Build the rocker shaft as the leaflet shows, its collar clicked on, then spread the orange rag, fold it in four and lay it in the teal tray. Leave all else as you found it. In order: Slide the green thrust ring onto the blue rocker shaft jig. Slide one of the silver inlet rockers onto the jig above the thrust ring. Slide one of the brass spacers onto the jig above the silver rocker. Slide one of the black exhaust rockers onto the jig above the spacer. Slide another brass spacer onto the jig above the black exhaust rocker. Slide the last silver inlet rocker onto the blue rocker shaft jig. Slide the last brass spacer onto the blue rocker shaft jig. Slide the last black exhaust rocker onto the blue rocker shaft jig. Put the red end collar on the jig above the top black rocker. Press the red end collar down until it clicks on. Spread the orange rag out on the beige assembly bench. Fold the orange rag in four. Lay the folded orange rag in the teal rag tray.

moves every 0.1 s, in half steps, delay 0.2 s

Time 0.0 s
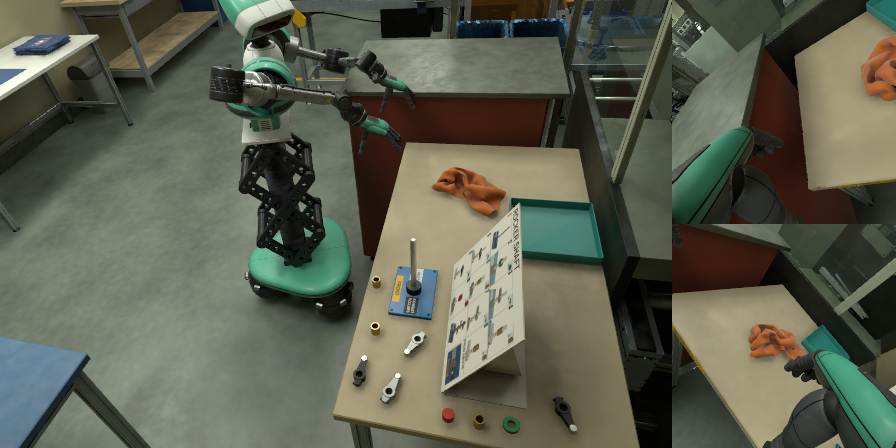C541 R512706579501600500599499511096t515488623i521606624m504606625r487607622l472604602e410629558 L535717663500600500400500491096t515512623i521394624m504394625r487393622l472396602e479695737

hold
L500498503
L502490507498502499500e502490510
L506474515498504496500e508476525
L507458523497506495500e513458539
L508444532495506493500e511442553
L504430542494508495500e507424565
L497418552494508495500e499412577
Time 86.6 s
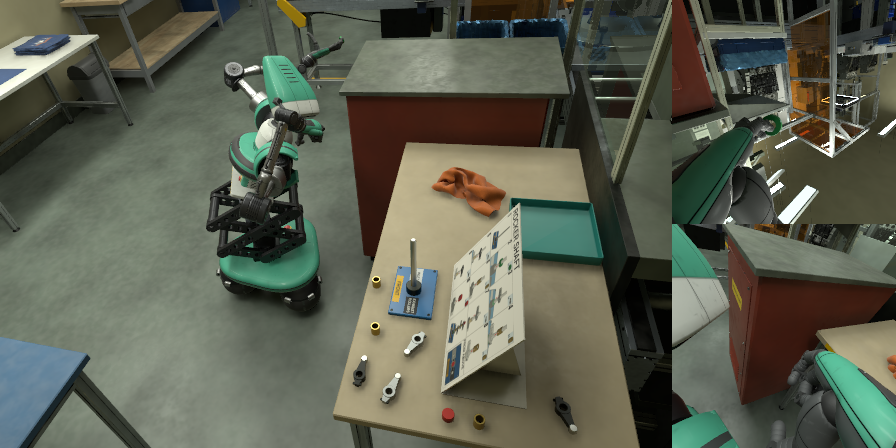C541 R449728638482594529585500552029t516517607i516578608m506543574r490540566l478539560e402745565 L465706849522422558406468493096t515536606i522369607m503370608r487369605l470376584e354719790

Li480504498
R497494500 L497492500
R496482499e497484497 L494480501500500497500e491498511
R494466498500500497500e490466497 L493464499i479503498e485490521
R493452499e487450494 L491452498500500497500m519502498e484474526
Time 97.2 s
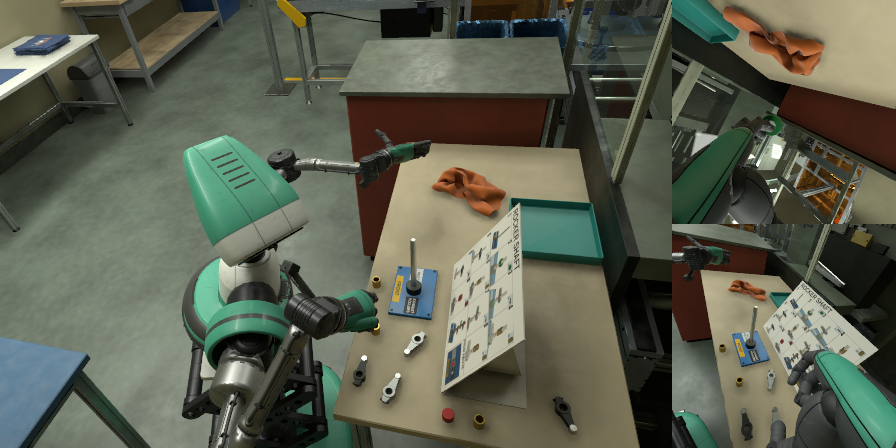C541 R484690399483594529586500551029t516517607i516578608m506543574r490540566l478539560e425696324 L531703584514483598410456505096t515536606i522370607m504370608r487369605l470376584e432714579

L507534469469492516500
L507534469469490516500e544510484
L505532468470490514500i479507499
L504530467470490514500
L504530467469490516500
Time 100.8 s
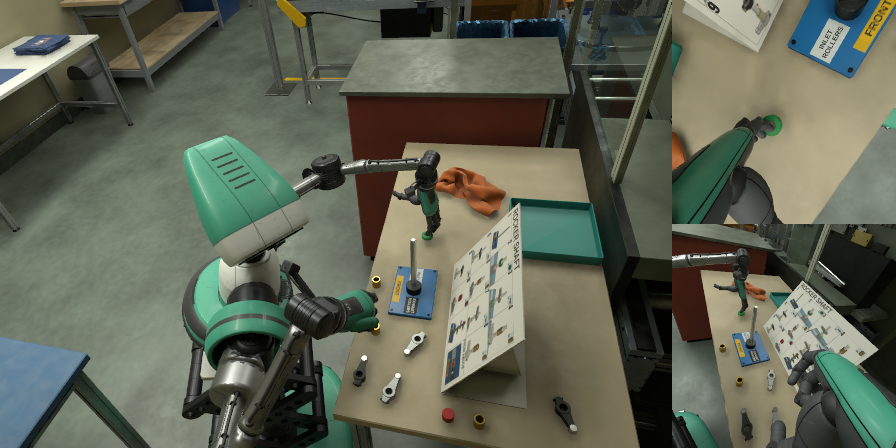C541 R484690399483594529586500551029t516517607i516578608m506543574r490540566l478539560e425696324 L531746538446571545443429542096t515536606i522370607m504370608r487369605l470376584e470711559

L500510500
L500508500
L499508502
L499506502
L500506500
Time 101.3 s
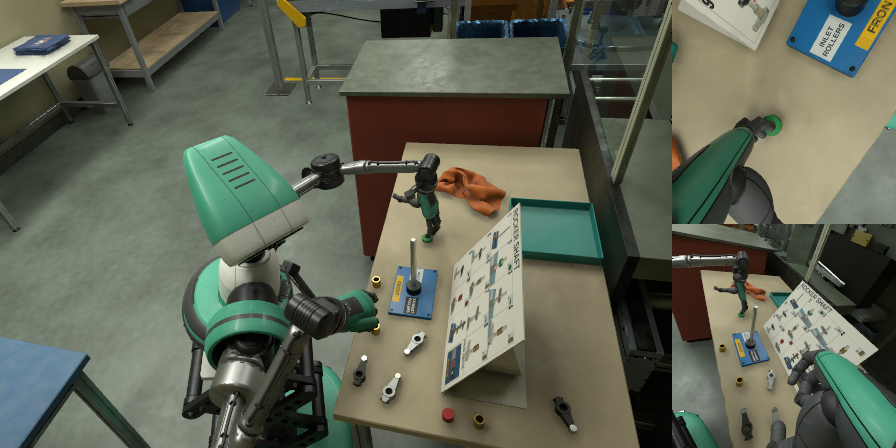C541 R484690399483594529586500551029t516517607i516578608m506543574r490540566l478539560e425696324 L531748538446571545443429542096t515536606i522370607m504370608r487369605l470376584e469710560

L500504500
L500504500
L500504500
L498504499
L498504499
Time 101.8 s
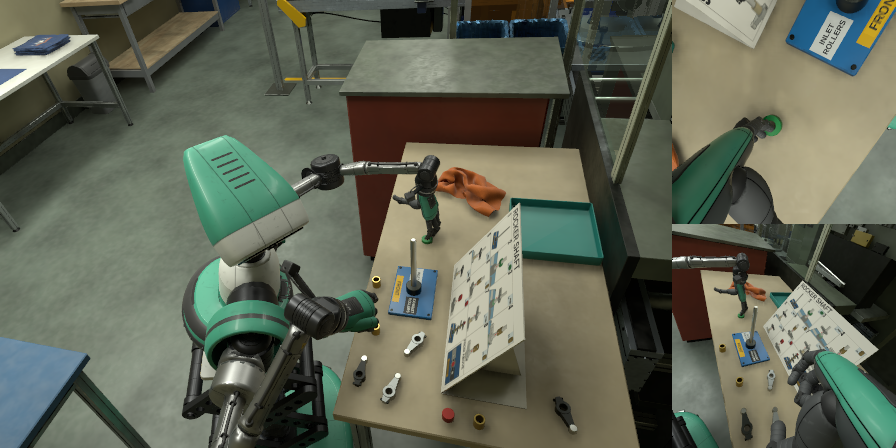C541 R484690399483594529586500551029t516517607i516578608m506543574r490540566l478539560e425696324 L531750538446571545443429542096t515536606i522370607m504370608r487369605l470376584e469711560

L500504500
L500506500
L500500500
hold
hold
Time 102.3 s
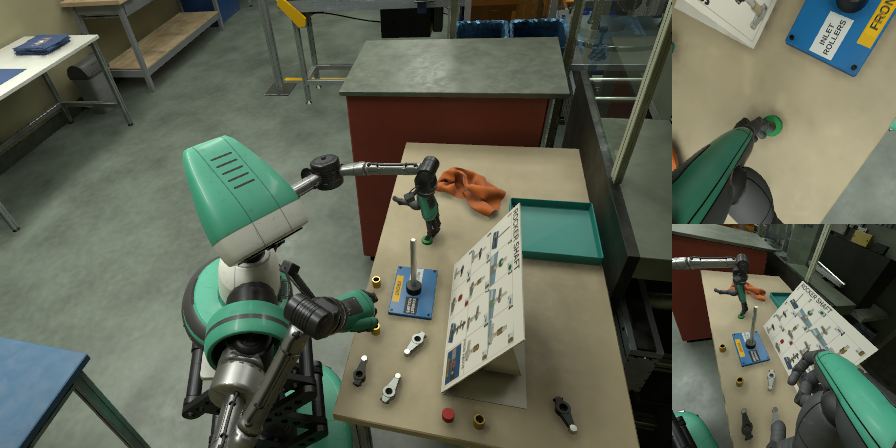C541 R484690399483594529586500551029t516517607i516578608m506543574r490540566l478539560e425696324 L531750538447571545442430542096t515536606i522371607m504371608r487369605l470376584e469712560

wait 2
Li478505499
Lt500499501i499501501m500501500
Lt500495505i497505505m500512505r500509505l500500501
Lt501488511i496512511m501556502r499542511l501520516
Lt500482514i496518513m503578478r501579488l506561517
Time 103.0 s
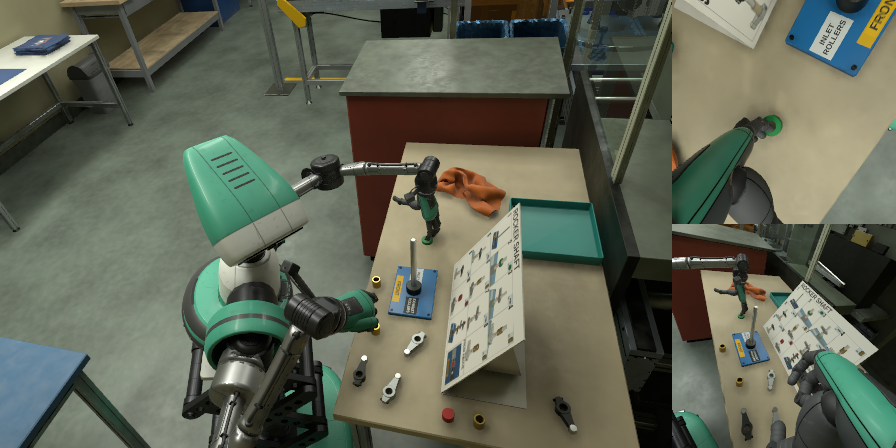C541 R484690399483594529586500551029t516517607i516578608m506543574r490540566l478539560e425696324 L531750538446571545442430542096t515536606i522370607m503370608r487369605l470376584e469711560

L499498502t498482511i495522511m503563462r502574464l509579488
Lt501488506i497512506r503540457l507557459
L500498500t501494502i498505502m501507487l503521464
Lm501502495r501502491l501503485
Lr500501494l501500494
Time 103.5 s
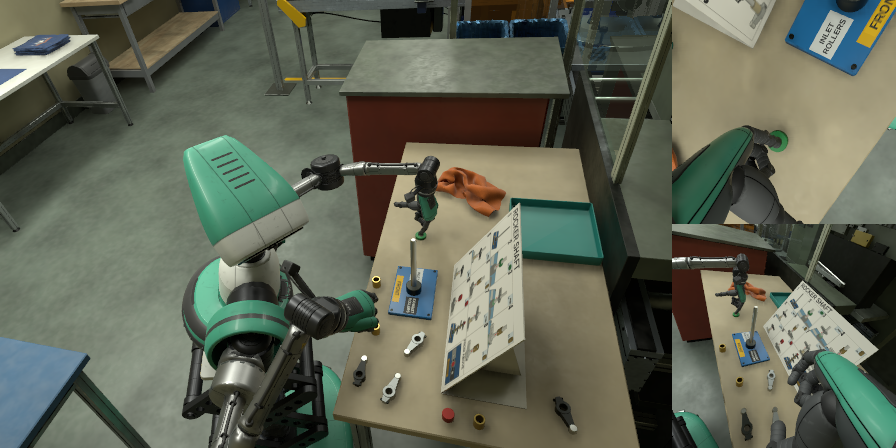C541 R484690399483594529586500551029t516517607i516578608m506543574r490540566l478539560e425696324 L531750538446571545443429542075t514515622i516394623m506455580r489458578l478459579e469711560

Lm500500498r500500496
Lr500500498l500500498
Lr500500499l500500499
hold
hold
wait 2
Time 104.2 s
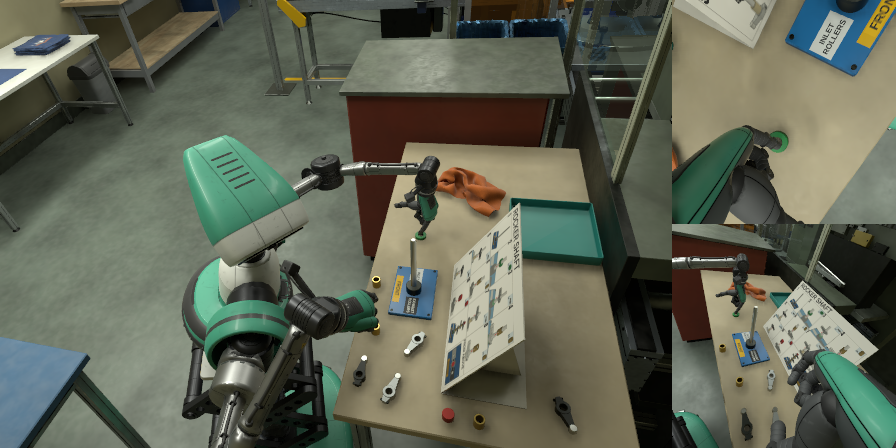C541 R484690399483594529586500551029t516517607i516578608m506543574r490540566l478539560e425696324 L531750538446571545443429542072t516512623i515394624m506456575r490460566l479461560e469711560

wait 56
Rt500499502i499501503
Rt501495509i498507511
Rt502486515i498518515
Rt500478513i500523511
Rt498478506i502517504
Rt500486501i501508500
Rt499494500
hold
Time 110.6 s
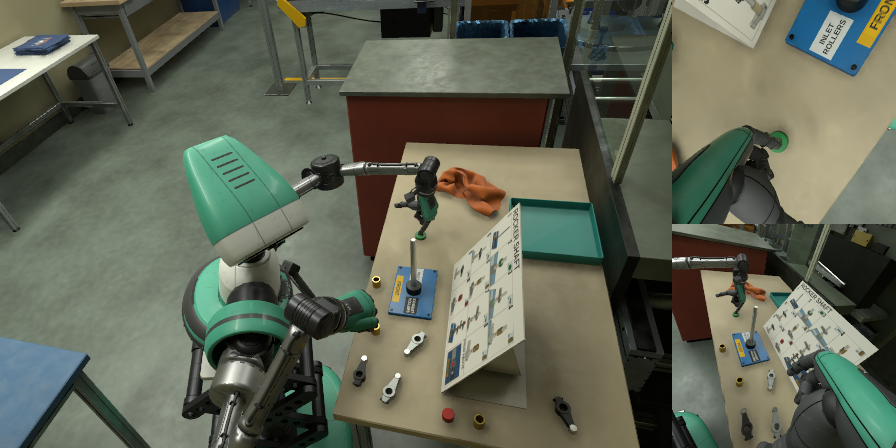C541 R484690399483594529586500551065t516494623i515604624m506543574r490540566l478539560e425696324 L531750538446571545443429542072t516512623i515394624m506456575r490460566l479461560e469711560

hold
hold
hold
R514490511499486502500t500504501i500498501 L501486508498500499500
R530480524499472502500t500509502i500493502 L504476521494500498500t500491502i500508502
R542484531500464503500t500514501i500489501 L510478552482498493500t500485502i500514502
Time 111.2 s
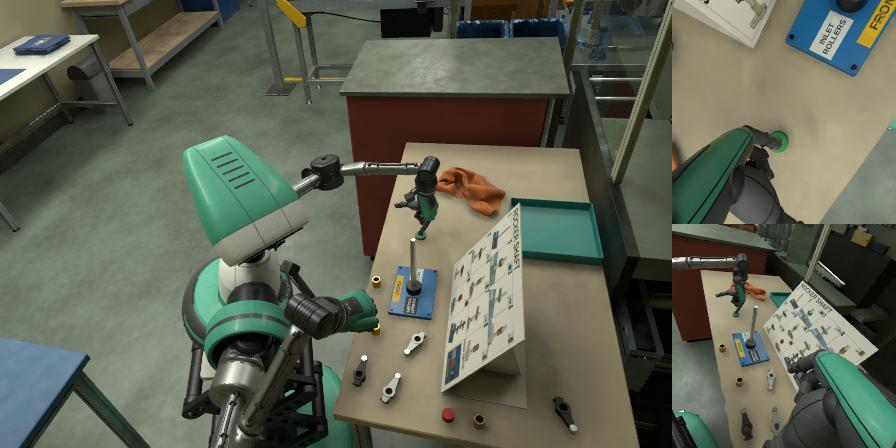C541 R484690399483594529586500551072t515488623i515606624m506543574r490540566l478539560e425696324 L531750538446571545443429542072t516512623i515394624m506456575r490460566l479461560e469711560

R546492535500464503500i500488501 L515486579473498489500t500485499i500516497
R544496538499464502500t500507500i500489500 L517488599467498486500t499487493i499512493
R540500540497462500500i500488500 L518490602464500487500t500488486i500510486
R541506538499462502500t500503498i500489500 L523500596463500488500t500490485i501509486
R543512535499462502500t500509500i500496500 L530510581464502491500t500496491i500503492
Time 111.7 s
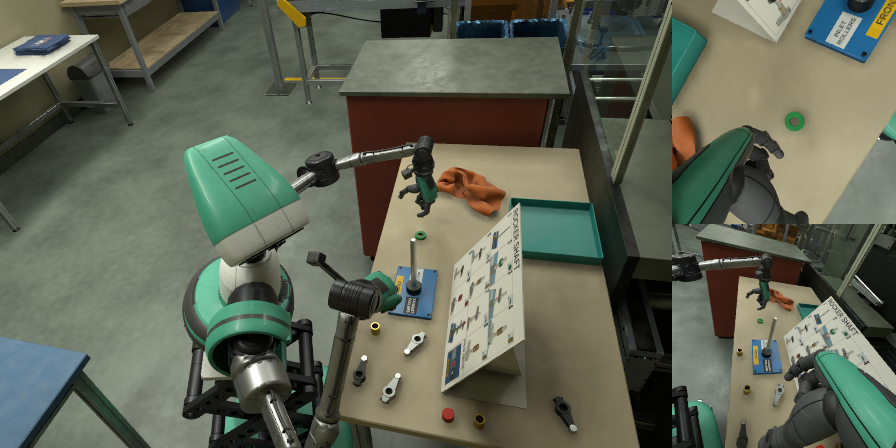C541 R494686406473594522567502574048t515504626i515590626m506543574r490540566l478539560e463706332 L534746552451581531438442552044t516494622i515414622m506456575r490460566l479461560e464710564

R545518534499464502500t500511500i500495500 L528524525464504491500t500499497i500499500
R540524533499464502500t500502500i500496500e544502541 L521532468464504491500t500496499i500502501m500500499r500500499l500500499
R536526532499464502500t500504500i501490499m500500498r500500498l501500498e535496536 L510532434464506494500t500498499i500502498m500500499r500500501l500500499
R533528532498464499500t500502500i500499500m500500501r501500500l501500500e534496538 L500526420465508495500t500498500i500502499r500499500
R533532532497464500500t500503500i500502500m500500501r500500501e532498536 L496522417464508497500t500496499i500504499m500500497r500499498l500500498
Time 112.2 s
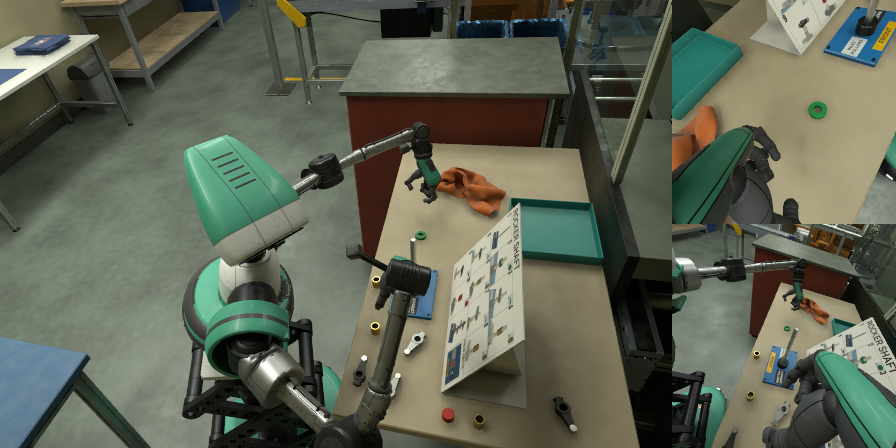C541 R505690416466593510538504592033t515513625i515578626m506543574r490540566l478539560e481709345 L541750563458591502435469569031t516484608i516421610m506456574r490460566l479461560e468712561

R534534531499464502500t500502499l500500501e528494535 L494520418463508498500t501493498i501507498r500500497l501500497e489536504
R531536528499462502500t500501500e525492533 L495518427467508499500t501493497i501507496m500500497r500500497e493528499
R528538525498462499500e520488529 L494512441474506500500t500505500i499496499m500500503r500500502l500500502
R525542523498464499500e520494532 L495506465484504500500t500507501i499493501r500500502
R524544522498464499500e519492531 L497502487r500500502l500500502
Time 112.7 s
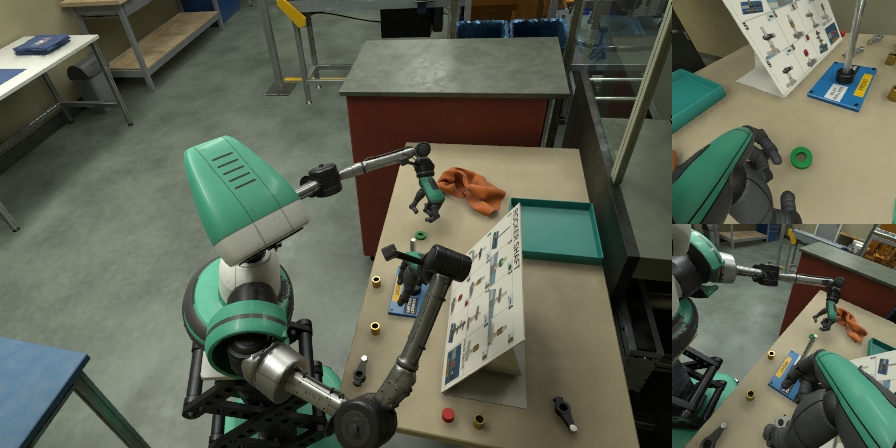C541 R514699423464593496505506600030t515515624i515577625m506543574r490540566l479539560e490707355 L541756542460588476440494580019t516477606i517429607m506456571r490460563l479461556e466721561

R524546522497464500500e518492532 Lr500500501l500500501
R520548519497464500500e518492532
R518548519498464499500e516492531
R519548518498464499500e515490533
R516548515498464499500e515492535
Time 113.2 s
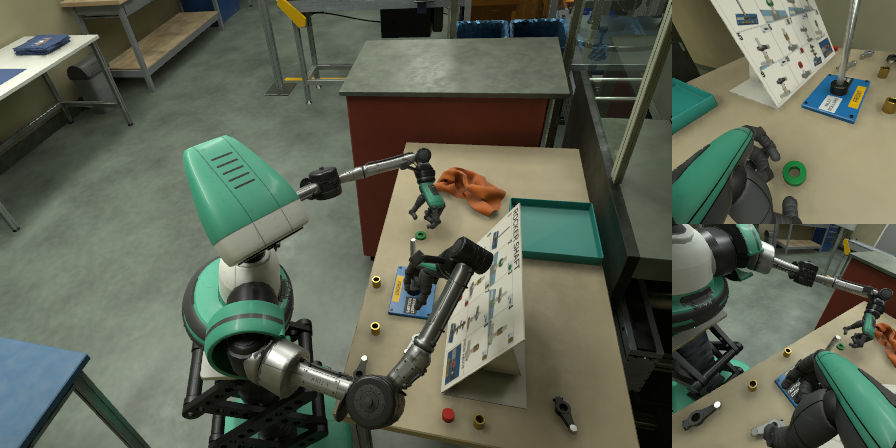C541 R520711429467593482471508595030t515515625i515578625m506543574r490540566l479539560e495705363 L540757537459587471442499581029t516483607i516422607m506456574r490460566l479461559e466723560

R511550514498464499500e512494530
R510552513498462499500e512494533
R511554512498462499500e512494533
R511552512498464499500e509492530
R508554509498464499500e509494530
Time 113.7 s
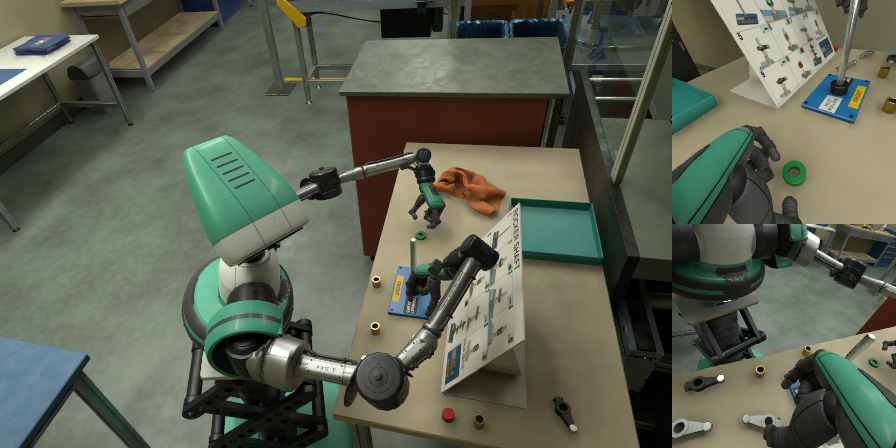C541 R524724432476593471441510580030t515515625i515578625m506543574r490540566l479539560e499703372 L540757537459587471442499581029t516483607i516422607m506456574r490460566l478461559e466723560

R505552509498464499500e507494529
R504552508498462496500e507494529
R505554507498462496500e506496528
R503552505498464499500e504494527
R503552505498466499500e504494527
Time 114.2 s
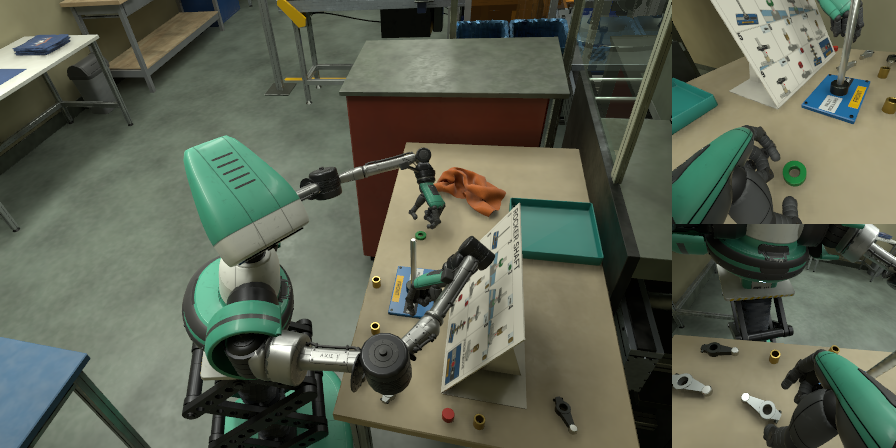C541 R527739434488592463418512556030t515515625i515578625m506543574r490540566l479539560e501702380 L540757537459587471442499581029t516483607i516422607m506456574r490460566l478461559e466723561

R502544504500470497500e504494521
R502526504501482498500e501494514
hold
hold
R498500499500500500500
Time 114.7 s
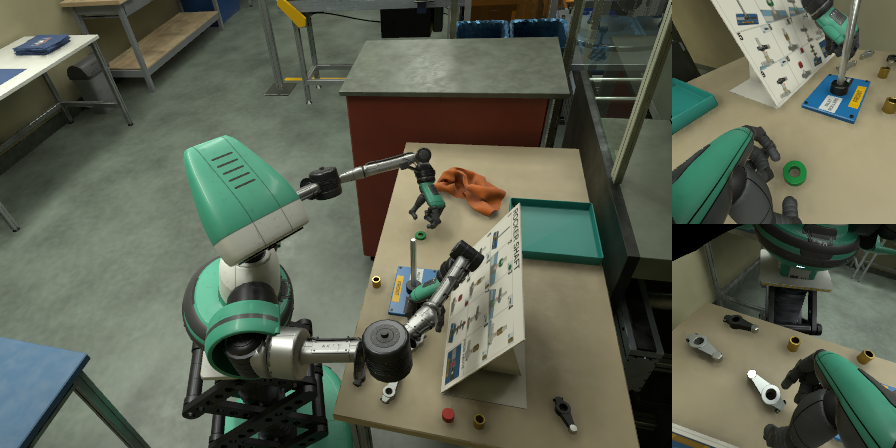C541 R529751436500592460406514531030t515515625i515578625m506543574r490540566l479539560e502700386 L540757537459587471442499581029t516483607i516422607m506456574r490460566l478461559e466722560

L498502496
L495514478498500499500
L492528462
L494540469
L497542485
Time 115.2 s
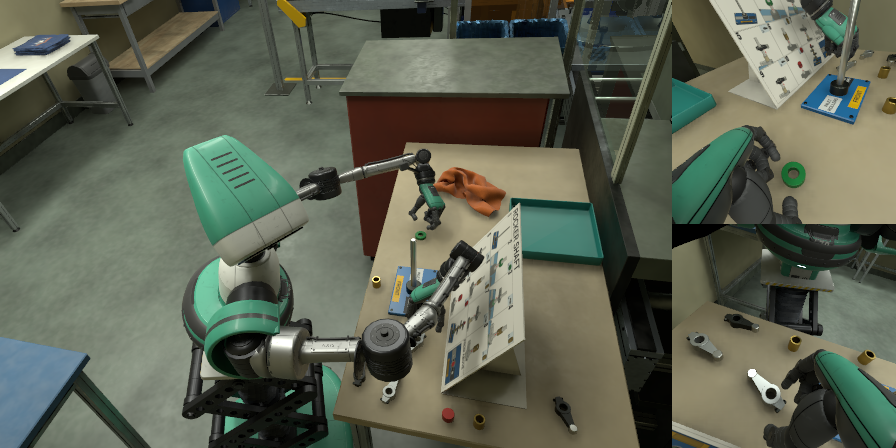C541 R529751436500592461406513531030t515515625i515578625m506543574r490540566l479539560e502700386 L540758535459587471442500581029t516483607i516422607m506456574r490460566l478461559e465723561

L498528496
hold
hold
Lt499500500
L500502500t499498500i500503500
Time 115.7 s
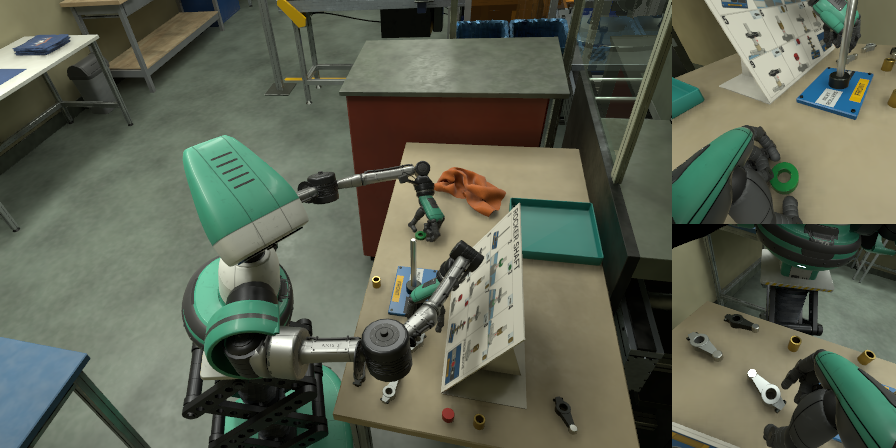C541 R529751436500592461406514531030t515515625i515578625m506543574r490540566l479539560e502700386 L539766531460587471441500581029t517483607i516422607m506456574r490460566l478461559e464727561

Lt500492500i501508501
Lt501491500i501507500
Lt500496499i500502499m500500499r500500499l500500499
Lt500495498i501504498m500500497r500500497l501500497
Lt499494498i501506498
Lt499497499i500503499m500500497r500500497l501499497
Lt499499500i500502500m500500497r500500497
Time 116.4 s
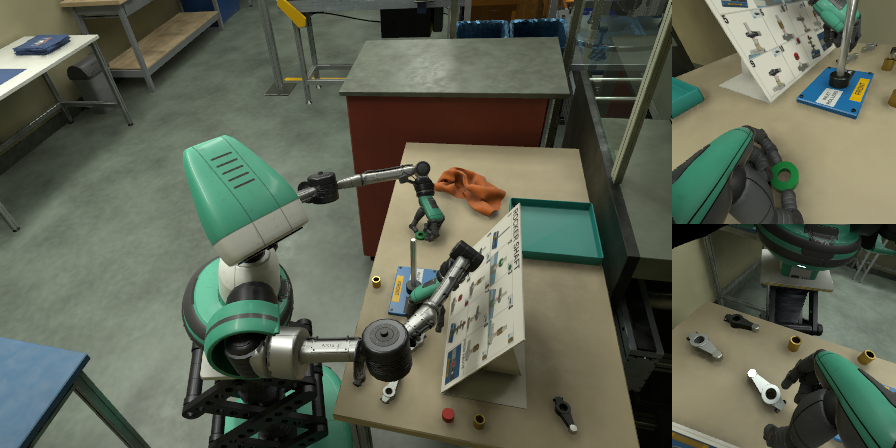C541 R529751436500592461406513531030t515515625i515578625m506543574r490540566l479539560e502700386 L539766531460587471441500581019t517476606i517429607m506456573r490460565l479461558e464727561

Lm500500497l500500498
Lt500497500i500503500m500500497r500500497l500500498
Lm500500497l500499498
Li500504499m500500497r499499498
L500496500t500496499i501505498l500499499
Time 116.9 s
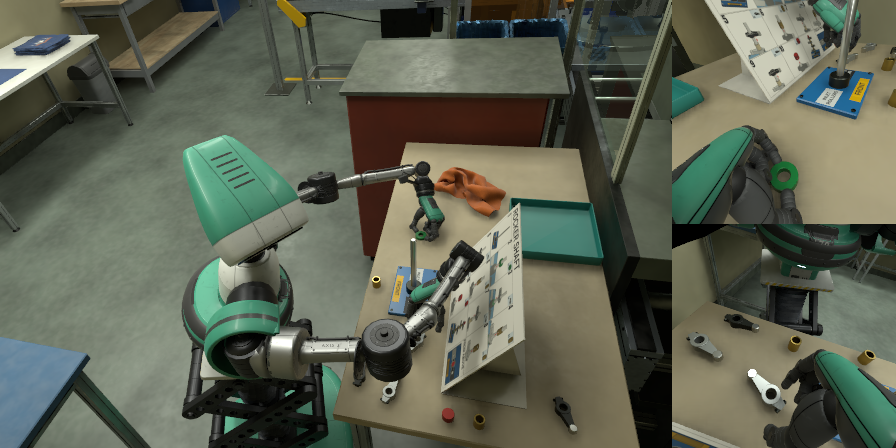C541 R529751436500592461406514531030t515515625i515578625m506543574r490540566l479539560e502700386 L539766531460587471441500581018t517476606i517429607m506456568r491460560l479460554e464727561

L500476497500498500500t500497500i500504499m500499498r500499498l500499499
L500450487500496500500r500499499
L499432463500490500500
L499424438500484500500m500500501
L498418426500480500500
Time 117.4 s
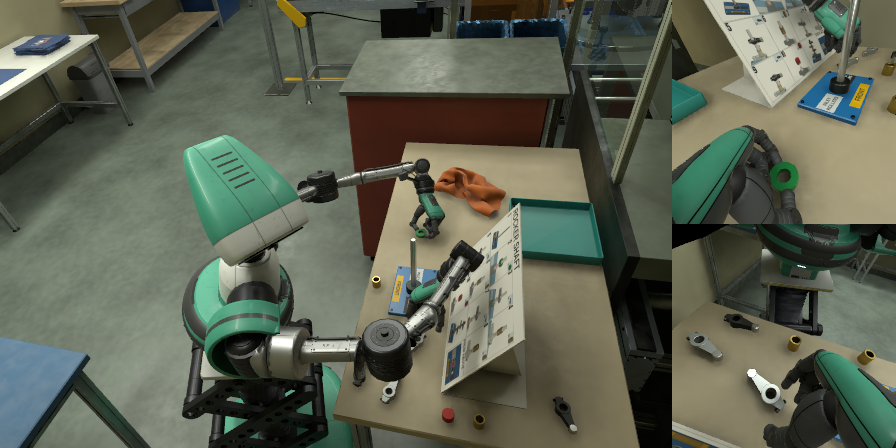C541 R529751436500592461406513531030t515515625i515578625m506543574r490540566l479539560e502700386 L539761530460587470440500580018t517476606i517430607m506455564r490458558l478459552e463726562

L500414428499478502500e489478514
L500412430497478500500t501496499i501504499
L499412432497478500500t501495498m500500499r500499499
L497412431498478499500t500496499m500500498l500500499
L498412429500478500500i500503499m500500499
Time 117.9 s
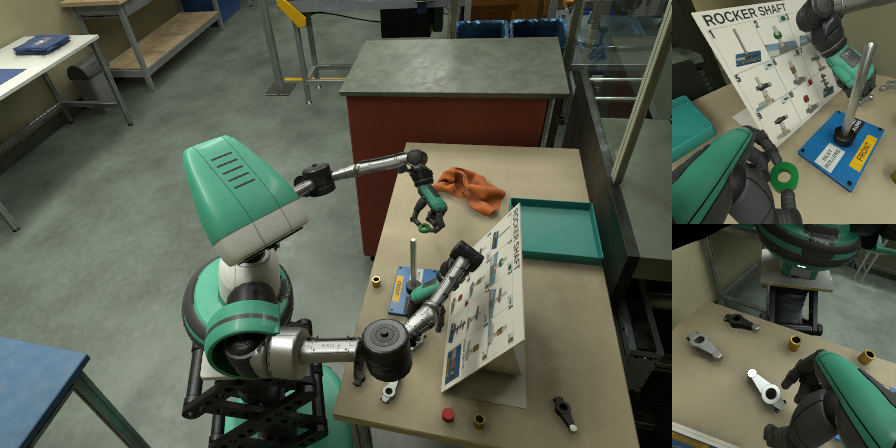C541 R529751436500592461406513531030t515515625i515578625m506543574r490540566l479539560e502700386 L539740512465587464427500569018t517476607i517430607m506455565r490458558l478459552e461721565

L500414428500478500500t500496499i500504499
L499418425499478502500t501495498i501505498
L497426418497480500500t501494498i501506498m500500499e528464481
L498434413498480499500t501493498r500499499
L499454422500482500500t500496499i500504499
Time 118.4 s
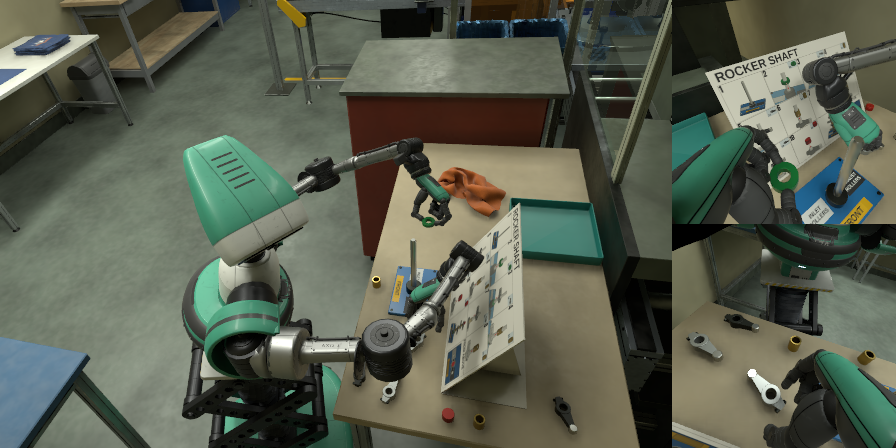C541 R529751436500592461406514531030t515515625i515578625m506543574r490540566l479539560e502700386 L539717493473587458415500553018t517476606i517430608m506455564r490457557l478459551e465714563

L499476438500486500500t500497499i500503499
L499492466m500500501r500501501
L499498489m500500502l501500501
hold
hold
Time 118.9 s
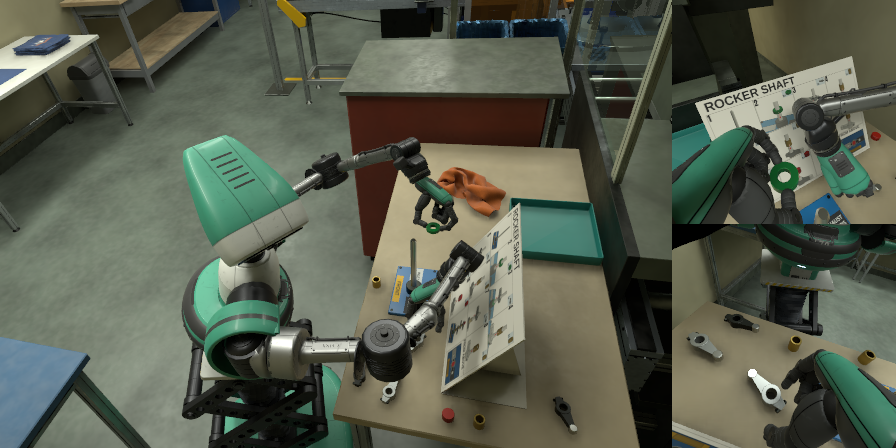C541 R529751436500592461406513531030t515515625i515578625m506543574r490540566l479539560e502700386 L539707475479587455409500541018t517476606i517430608m506455563r490457556l478459551e472708557

R484506495e497492485 L477500497t500496499
R469516488498500499500e494486472 L455500492i500504499m500500499
R469528488e494494472 L444504490t501495499i501505499r499499499l500500499
R478534492t500503500i500497500 L445508492i501505498
R490538497t500509500i500492500 L461520494t501494499i501506498m500500499
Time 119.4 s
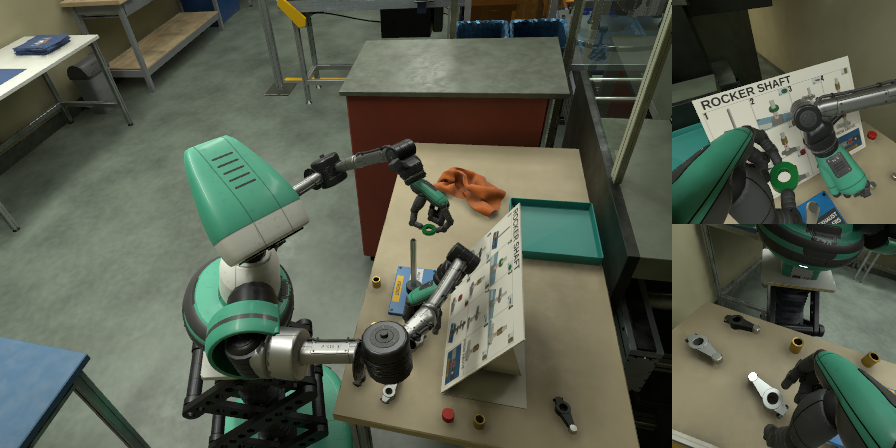C541 R526753434501592460406514531030t515515625i515578625m506543574r490540566l479539560e502699383 L534708475480587454409500541018t517476606i517430608m506455565r490458557l479459552e470709559

R498532499t500512500i500488500 L480526496t500495499i501505499r500500499
R501518498t500512500i500488500 L491528498
Rt500502500i500497500 L497526500i501505498
R500504500501498498500t501507498i501494498m500500498r500500499l500500499 L500530500
R501506498t502515495i502487496m500500497r500500497l501500497 L500540500e489510507
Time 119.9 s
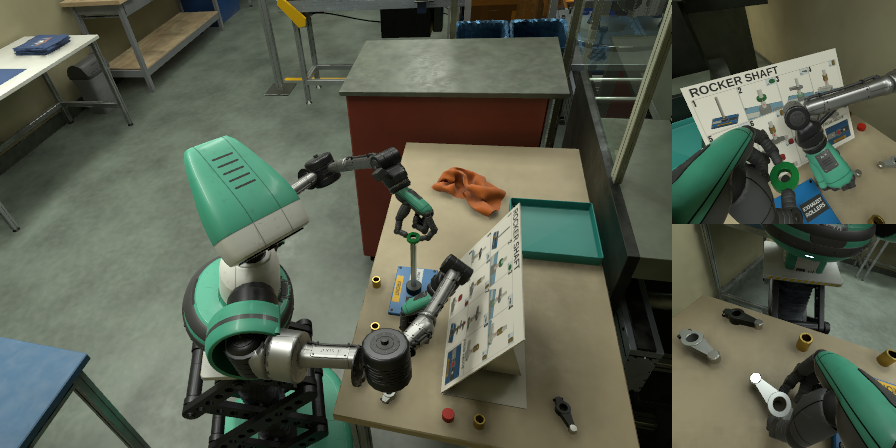C541 R523760434500592460406514531016t515525625i515568626m506543574r490540566l479539560e501701381 L526713473480587454409500541018t517476607i517430608m506455563r490457556l478459551e465712564

R501504498t501520494i502482494m500500497 L500556500e480514512
Rm500500497r500500497l501501497 L500570500
Rt501519494i502481494m500500497r500500497l501500497 L500578500
Rm500500497l500500498 L500580500
Rm500500497r500500497l500500498 L502578501t500494498
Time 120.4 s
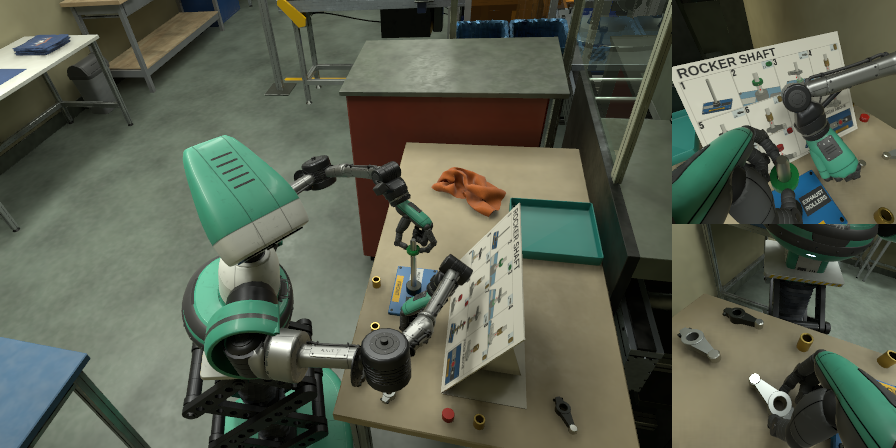C541 R523760434501592461406514530014t515527624i515566625m506544571r490540563l479539557e501701381 L525725473480587454409500541018t517476607i517430608m506455563r490457556l478459551e461716566

R501500498 L500578500
R501480498500504500500t502519495m500500497r500501497l500501498 L500578500
R502458501500508500500 L500574500t500496499i500504499
R502450504498518499500t501513497i502487497m500500497r500501498l500501498 L500562500t500499500i500501500
R503458505498530499500t501508498i501492498m500501498r500501498 L500546500t500501500i500499500
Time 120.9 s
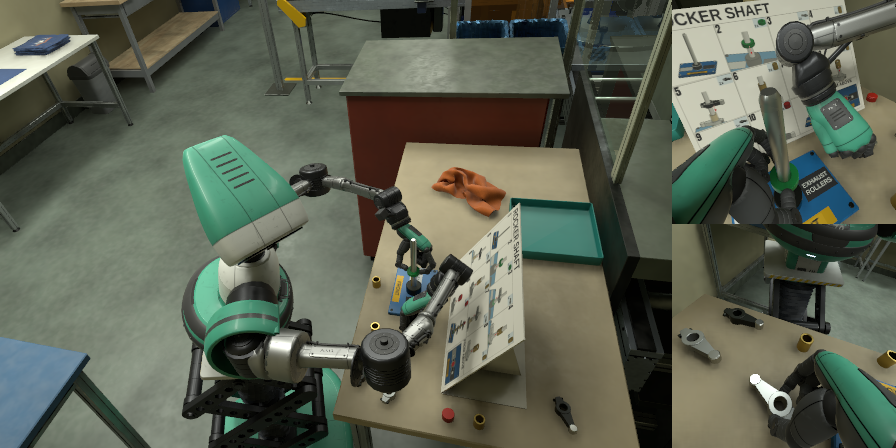C541 R523759433501592460406514531014t515527624i515566625m507544566r490540559l479540553e501701381 L525746473479586454409500541018t517476606i517430608m506455563r490457556l478459551e457723567

R505464507500538500500t501510498i502489497m500501498l500501499 L500524500t500501500i500499500
R507464508500540500500t501512497i502487496m500501499r500501499l500501499e494484485 L500508500t500502500i500498500
R507464508500538500500t502514497i503485496r500502499e494480485 Lt500503500i500498500e500492503
R505466509500538500500t502516496i503484496 L499496502t499506500i499495499m500500502r500501501l500501501
R505466509500538500500t502518495i503482495 L502476507m500501505r500501502l501502503
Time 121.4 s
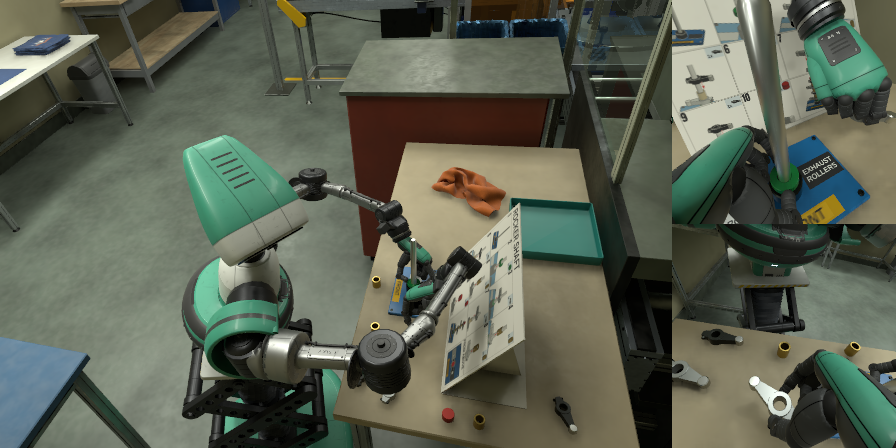C541 R524748435490592461418514555015t515526624i515567625m507545563r490542556l478541551e500697378 L526756473479586454409500541020t517477607i517428608m506455563r490457556l478459551e455727567

R505466509501538498500t502519495i502481494 L506460518i499497500m500500506r500502506l501502505
R507466508501538498500 L517446539m500500506r500501504
R505466509500538500500 L524444556m500500505
R505466509500538500500e491482482 L528446567m500501504r500500502l500500502
R506466512500538500500e488482480 L528454567
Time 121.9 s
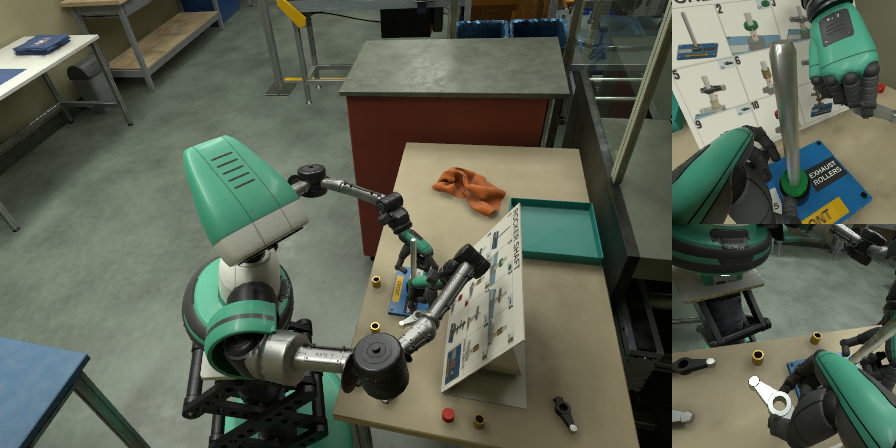C541 R525739438478592467441515580014t515527624i515567625m507545563r490543556l478542551e498694374 L527749477480586454409500541029t516483607i516423608m506456570r490459561l479461555e455724568

R507466511500538500500e486482479 L524462556r500500502l500500502
R507468511500538500500e488486480 L517470539m500500501r500500502
R507468511500538500500e486486479 L508482519r500500502l501500502
R506468512501538498500e488486480 Lr500500502
R506468512501538498500e488482483 L500498500
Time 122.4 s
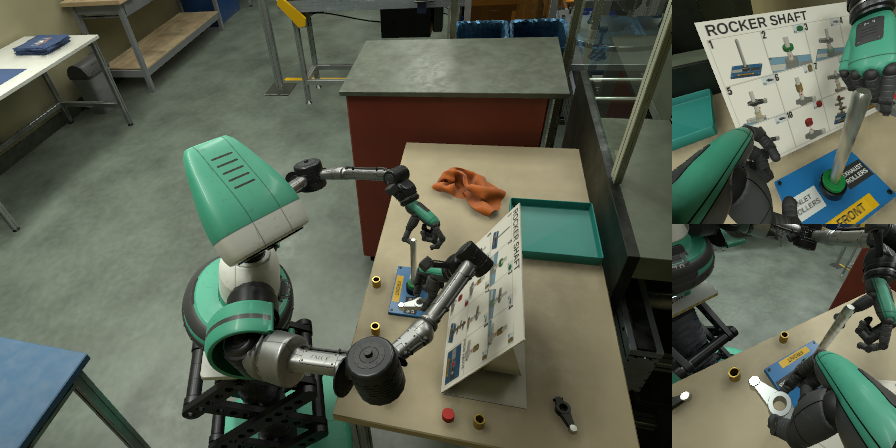C541 R526731441468592476472515595014t515527624i515567625m507545563r490543556l478542551e495690369 L534738492479586454409500541028t516483607i516423608m506457574r490459564l478461558e453720570

R507468513500538500500 Lr500501501
R507468513500538500500
R506470515500538500500
R507470516501538498500
R507470516501538498500e486478489
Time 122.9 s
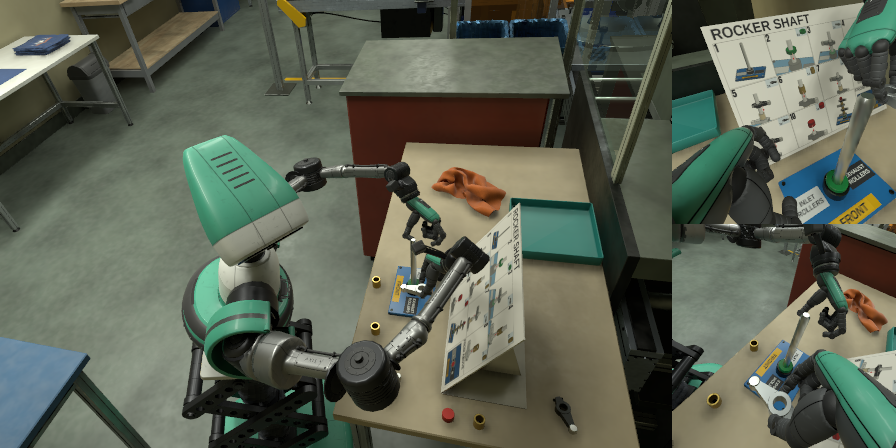C541 R528723445462592489507515599014t515527624i515567625m507545563r490543556l478542551e492685364 L534737493479586454409500541028t516483607i516423608m506457574r490460566l479461560e454719570

R507470516500538500500e485476490
R507472516500538500500e484474492
R508472519501538498500
R508472519501538498500
R508472519500538500500
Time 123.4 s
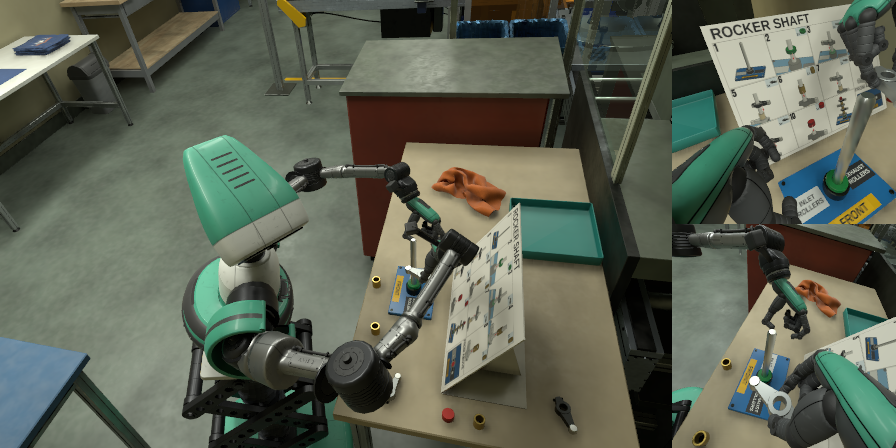C541 R530715450461592503540514590014t515527624i515567625m507545563r490543556l478542551e488680361 L534737493479586454409500541028t516483607i516423608m506457574r490460566l479461560e454719570

R508474519500538500500
R506476521500538500500
R508476522501538498500e485468506
R510478523501538498500e484462513
R508478525500538500500
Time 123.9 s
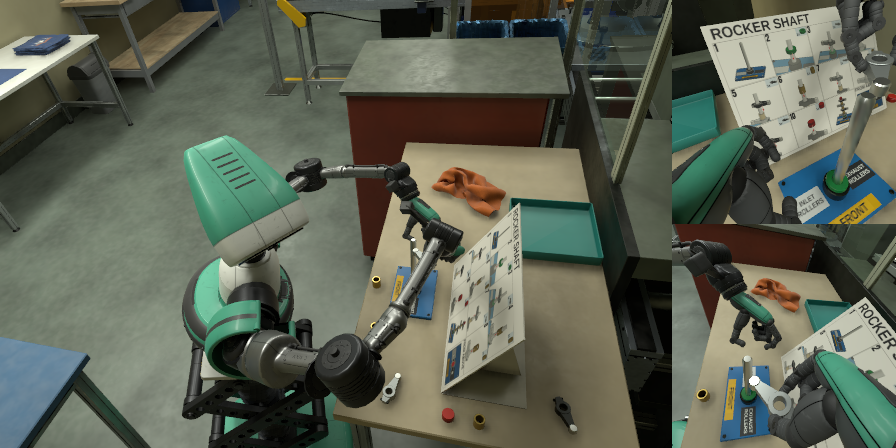C541 R532709455464592516569514571014t515527624i515567625m507545563r490543556l478542551e485674361 L534737493479586454409500541028t516483607i516423608m506457574r490460566l479461560e454719570

R508480525500538500500
R508480525500538500500
R508484525500538500500
R509488528500538497500
R509492528500536497500
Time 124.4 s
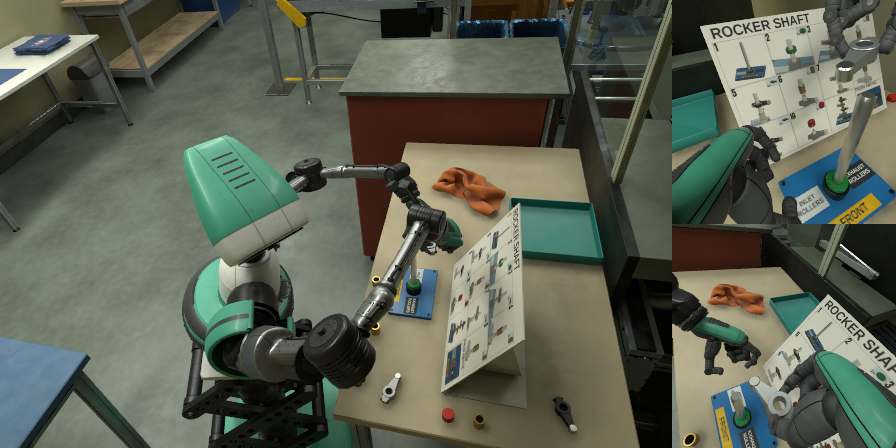C541 R535704462472592528589514543014t515527624i515567625m507545563r490543556l478542551e481665366 L534737493479586454409500541028t516483607i516423608m506457574r490460566l479461560e454719570

R507496523500532500500
R504498514500520500500
R502498504
L498500499
hold
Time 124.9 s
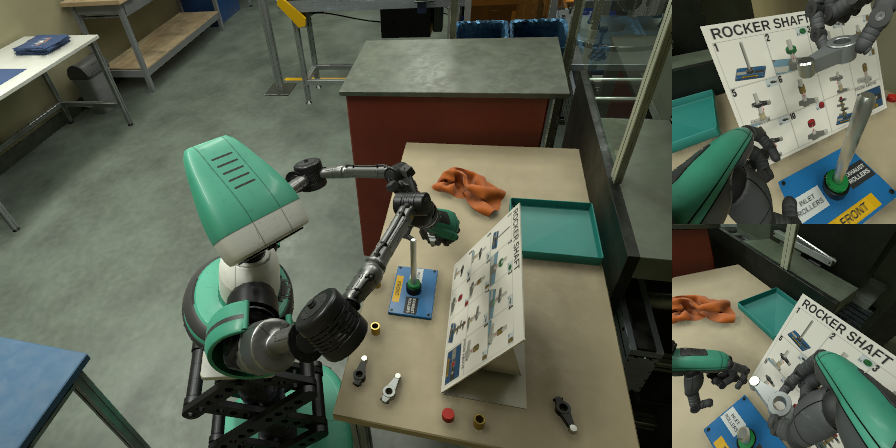C541 R537702469481592535598514516014t515527624i515567625m507545563r490543556l478542551e479658373 L534737493479586454409500541028t516483607i516423608m506457574r490460566l479461560e454719570

hold
Lt501502504i499497505
Lt503509512i498488514
Lt500518516i499478515
Lt497524511i501478508
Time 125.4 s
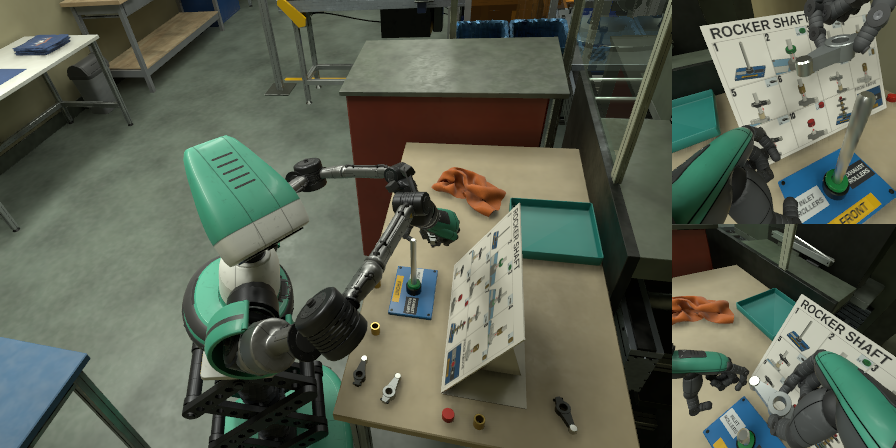C541 R538702469482592535598513516014t515527624i515567625m507545563r490543556l478542551e479657373 L534737493479586454409500541031t517485610i515420612m506457574r490460566l479461560e454719570

Lt499518504
Rt501518495i504480494 Lt499510500i501495500
hold
hold
hold
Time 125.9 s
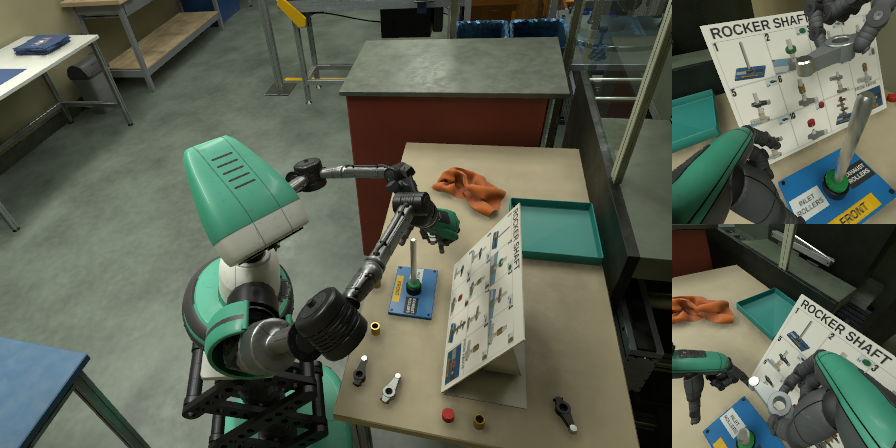C541 R538702469482592535598513516014t514527624i516566625m507545563r490543556l478542551e479658373 L534737493479586454409500541071t516512623i515394624m506457574r490460566l479461560e454719570

R480500509504502501500 L471494497500504500500t500495502i500503501
R459502518507502501500e496502489 L440490495500512500500t500490502i500508502
R447504524509502502500e500508484 L414500492500518500500t500486501i500511501
R448510522509502502500t504518495i501480493 L401520489502520501500i500512500
R465520515509500502500 L398538489502522501500i500511500
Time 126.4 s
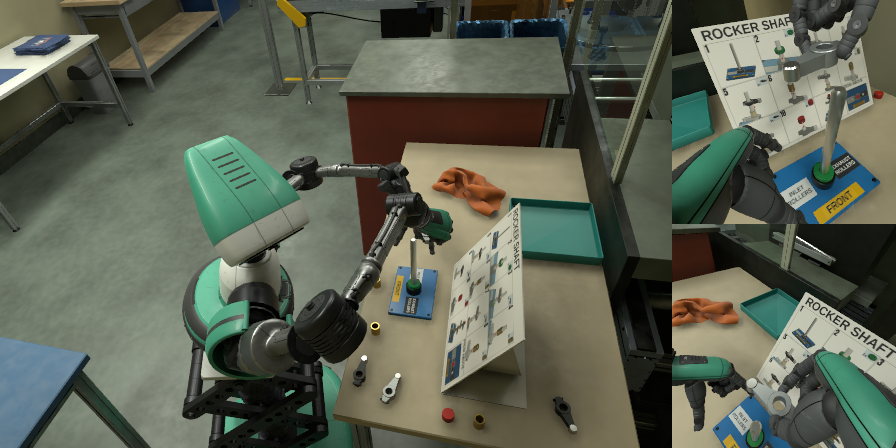C541 R532703471482591538598513516014t513527624i517566626m507545563r490543556l478542551e479657372 L526736493477586455411500546062t515506624i515401625m506457574r490460566l479461560e450719572

R482526506 L405548490500522500500i500512500
R494528501 L424546492499520502500t500498498i500513500
R499524502 L443538495500516503500t500492500i500511500
R500528500 L468522498t500488500i500505500
R500536500 Lt500489500i500502500
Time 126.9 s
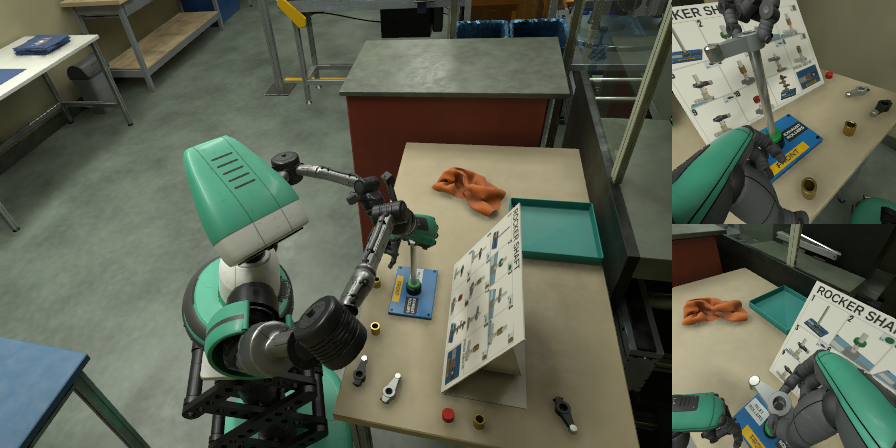C541 R526708474481589542598514516014t515527624i515566625m507545563r490543556l478542551e479659370 L503746491470587460421500561041t515495624i515421625m506457574r490460566l479461560e434716578

R500546500498502499500 Lt500501500i500503500
R500554500496502499500e506498512 Lt500496500i500509499m500500498r500500498l500500499
R499564502496504499500e506496518 Lt500497500i499500500m500500501r500499500l500499500
R499572502496506499500e510498523 Lt500493499i500503499m500499500
R499576502494508498500 Lt500498500i500496501m500500501r500500501l500500501
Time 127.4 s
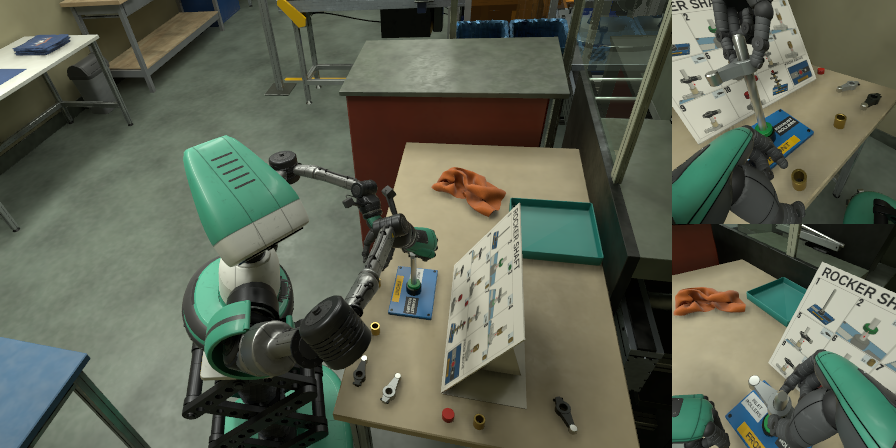C541 R526720474481590541598514515014t515526624i515566625m507545563r490543556l478542551e481660371 L500748490468587461422499563026t515484625i515430625m506457573r490460565l479461559e432716578

R499576502493508499500e521514525 Li500497500
R499576502494508501500e530530520
R500576500496508499500e528528520
R500562500e519516521
R499546502498502499500t502514497i503486496
